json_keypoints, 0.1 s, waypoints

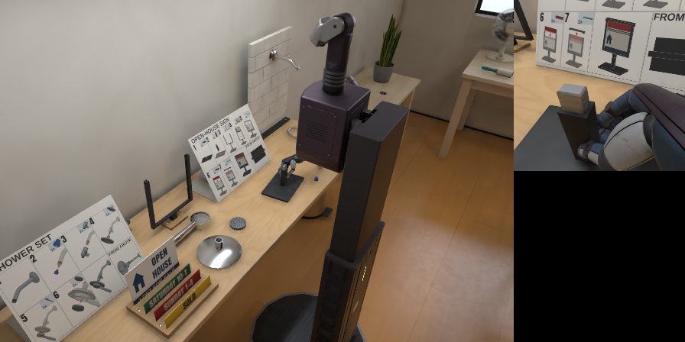R 344 -303 51, -15 67 -72, 99 12 -9, 12, tips 17 27 104, 18 51 106, 2 52 105, -10 45 102, -23 46 92. Base. Camera -391 1053 1161, 45 -68 -58, -83 -56 3
{"arm": {"points": [362.1, -383.9, 137.9, 328.3, -304.9, 52.6, 360.4, -300.9, 49.7], "thumb": [17.2, 26.6, 103.8], "index": [18.2, 51.4, 106.1], "middle": [1.9, 51.9, 105.4], "ring": [-10.2, 44.8, 102.2], "little": [-23.0, 46.2, 91.8]}, "base": [0.0, 0.0, 0.000]}

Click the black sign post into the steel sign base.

{"arm": {"points": [365.8, -383.6, 142.3, 337.7, -304.0, 56.4, 357.6, -301.6, 54.5], "thumb": [21.4, 71.7, 70.8], "index": [15.8, 21.2, 89.7], "middle": [3.9, 37.4, 98.6], "ring": [-10.2, 45.9, 102.3]}, "base": [-0.3, 0.0, 0.000]}
